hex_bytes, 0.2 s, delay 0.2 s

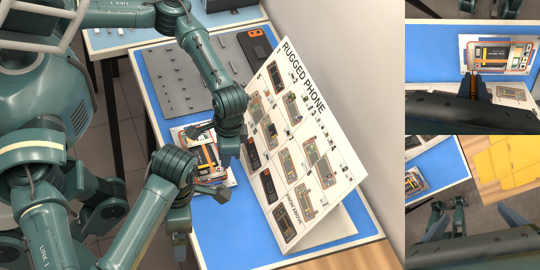R -24 1106 624, 0 100 0, 14 0 -99, 110. L 86 1281 912, 0 100 0, -8 0 100, 12. Base. Camera 1360, 2 79 61, 100 -2 0

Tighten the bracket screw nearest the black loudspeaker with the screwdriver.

8008008008008008000008067FD7BA7FF7FF7ADFFF800800800
